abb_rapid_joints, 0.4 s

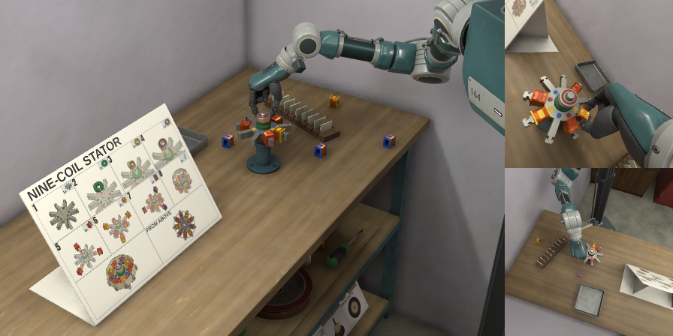R joints -26 43 40 105 50 -66 5, 372 -527 925, 2 4 -100, 94 -35 0, 10, tips 15 29 124, 16 62 126, 7 45 62, -11 43 56, -22 42 51. Torso joints 783. Base. Camera 895 1049 1858, -25 -80 -55, -95 30 -1
MoveAbsJ [-26.3,43.0,39.8,105.5,49.7,-65.7,5.2], vmax, fine, tool0;
g_MoveTo 9.7;
Set_thumb [15.4,28.9,124.1];
Set_index [15.5,62.1,125.7];
Set_middle [6.6,45.1,62.4];
Set_ring [-10.6,42.9,55.8];
Set_little [-22.0,41.6,51.0];
Set_torso [783.4];
Set_base [0.0,0.0,0.0];

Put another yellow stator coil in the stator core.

MoveAbsJ [-26.1,42.8,39.2,106.1,49.0,-65.9,6.0], vmax, fine, tool0;
g_MoveTo 0.0;
Set_thumb [17.1,43.8,120.1];
Set_index [17.6,48.1,121.0];
Set_middle [6.6,45.1,63.2];
Set_ring [-10.3,42.8,55.8];
Set_little [-21.6,41.5,51.1];
